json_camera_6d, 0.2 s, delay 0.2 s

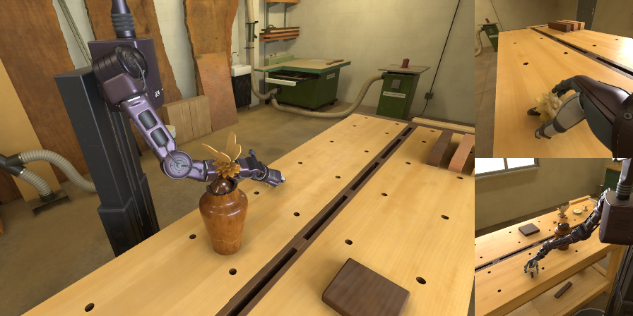R 141 89 1059, -2 36 93, 100 5 0, 70, tips 13 -3 105, 20 81 106, 5 80 106, -8 34 55, -18 33 50. Camera 607, -4 -88 -47
{"arm": {"position": [0.141, 0.089, 1.059], "rotation": [0.042, -0.934, 0.356, 0.999, 0.046, 0.003], "gripper": 0.070, "thumb": [0.013, -0.003, 0.105], "index": [0.020, 0.081, 0.106], "middle": [0.005, 0.080, 0.106], "ring": [-0.008, 0.034, 0.055], "little": [-0.018, 0.033, 0.050]}}

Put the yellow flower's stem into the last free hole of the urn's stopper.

{"arm": {"position": [0.141, 0.089, 1.059], "rotation": [0.042, -0.934, 0.356, 0.999, 0.046, 0.003], "gripper": 0.055, "thumb": [0.013, 0.003, 0.105], "index": [0.019, 0.077, 0.106], "middle": [0.005, 0.076, 0.106], "ring": [-0.008, 0.034, 0.055], "little": [-0.018, 0.033, 0.050]}}
